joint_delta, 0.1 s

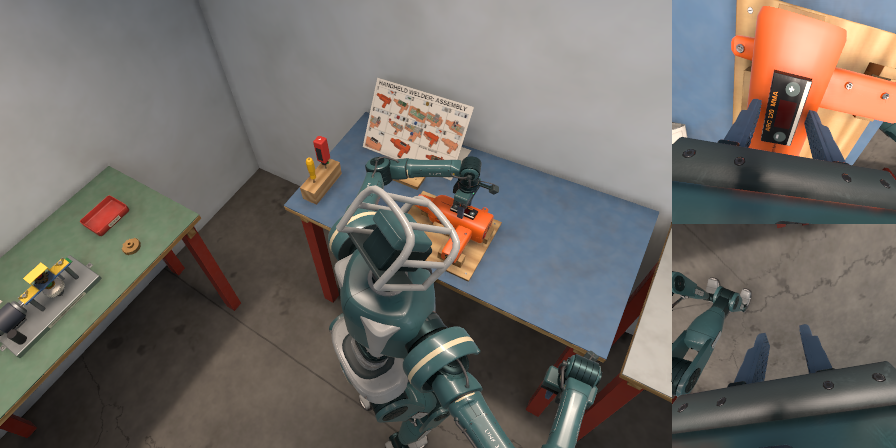R joints 72 95 -68 129 -86 92 2, 302 -390 158, 0 0 -100, 52 -85 0, 38. L joints 70 50 -66 97 -101 100 -18, 483 269 120, 0 0 -100, -87 -49 0, 54. Torso joints 427. Base. Camera -237 -529 1471, 18 58 -80, 89 -44 -12

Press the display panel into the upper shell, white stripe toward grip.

R500501499500500499500500 L505502503505505507504500 B500500500
